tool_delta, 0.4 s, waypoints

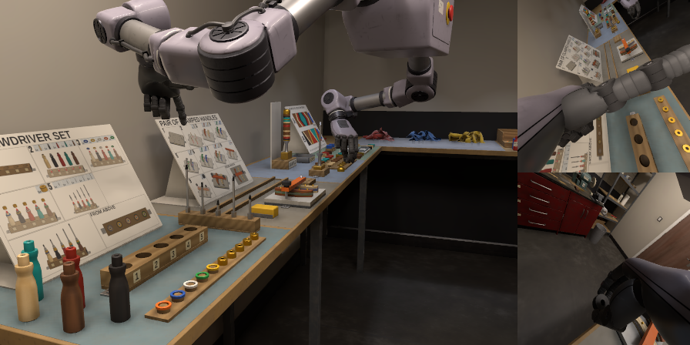R 312 229 1550, 0 100 0, 25 0 -97, 23, tips 15 26 124, 22 65 125, 5 64 126, -12 43 56, -28 41 51. L -191 74 944, 0 99 -17, -2 -17 -98, 76, tips 122 -1 32, 30 -143 97, 5 -40 64, -11 -38 59, -27 -36 55. Base. Camera 1196, 0 18 98, 100 0 0

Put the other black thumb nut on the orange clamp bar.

R360504500500500550485t500513497i500495499m500492497r500500500l500500500 L500500500t500500500i500500500m500500501r500501500l500501501 B500500500
